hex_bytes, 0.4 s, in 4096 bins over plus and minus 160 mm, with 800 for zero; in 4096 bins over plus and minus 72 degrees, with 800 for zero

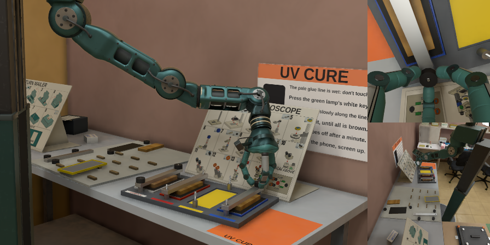R 233 406 1293, 0 100 0, -12 0 99, 27, tips 0 -22 152, 19 11 152, -18 11 152. Base. Camera 467, 0 18 98, 100 -2 0

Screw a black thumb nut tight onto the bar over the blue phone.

8008098007FC8034ADC738007E880181180A8007DA8147FD800800800
